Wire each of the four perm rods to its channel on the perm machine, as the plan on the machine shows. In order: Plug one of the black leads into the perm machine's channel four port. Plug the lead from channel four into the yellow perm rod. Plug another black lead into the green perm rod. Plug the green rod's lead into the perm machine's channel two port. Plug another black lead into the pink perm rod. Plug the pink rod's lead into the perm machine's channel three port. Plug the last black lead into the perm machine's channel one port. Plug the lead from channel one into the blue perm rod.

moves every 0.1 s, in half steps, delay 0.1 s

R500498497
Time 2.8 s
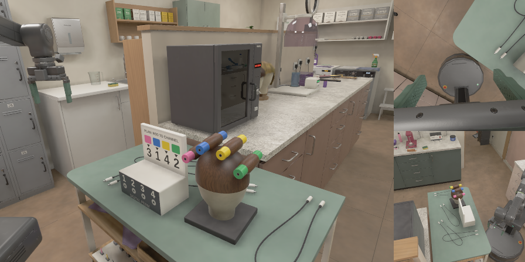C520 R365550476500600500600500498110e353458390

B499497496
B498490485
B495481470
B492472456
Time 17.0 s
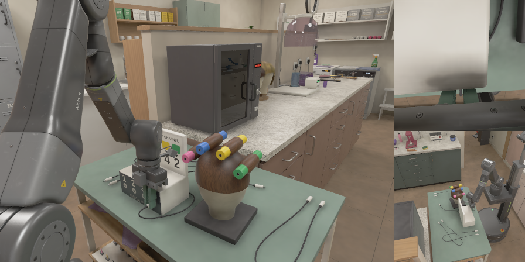C520 R460619410495600493576500435010e443477380

R494496494
hold
hold
R496496493500500500518
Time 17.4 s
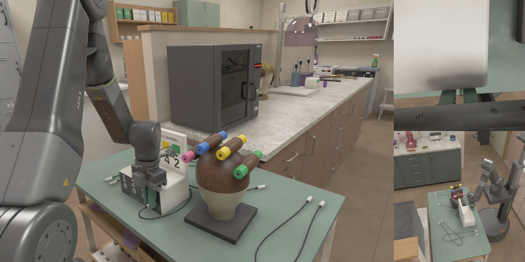C520 R460619410496600495576500435010e443476379

hold
hold
hold
hold
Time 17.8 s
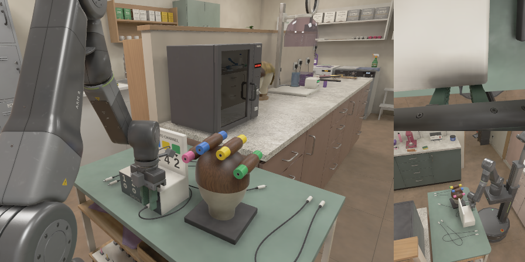C520 R459619410496600495576500435028e442476378

hold
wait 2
R499498498
R499496498
R497482495
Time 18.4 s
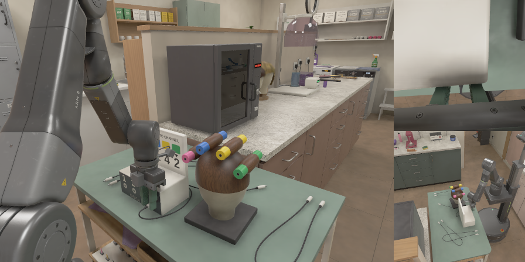C520 R459619410496600495576500435028e442476378

R496462490
R501432478
R505406471500502500500
R518392472500506500500
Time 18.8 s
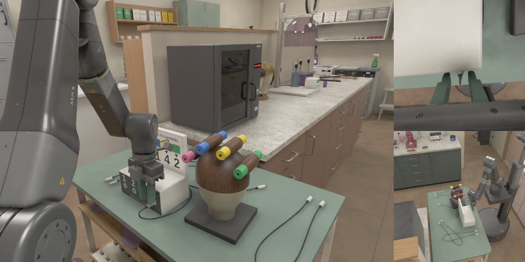C520 R459610408496600495576500435028e441471370

R530390484500508500500
R543396508500510500500
R556404533500510500500
R564414554502512499500
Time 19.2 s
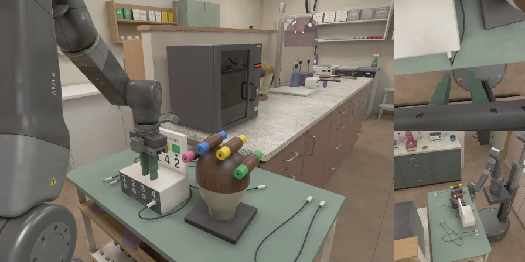C520 R465587405496600496572500430028e442461350

R566422565501514497500
R568430571501514497500
R572436573502514499500
R582452571502514499500
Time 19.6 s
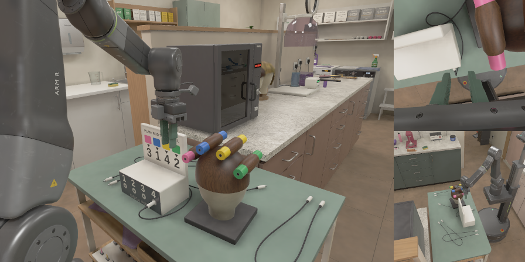C520 R477571416496600497566500425028e446462350

R592472568501514497500
R600500558501514497500
R603524549502516499500
R602546535502516499500
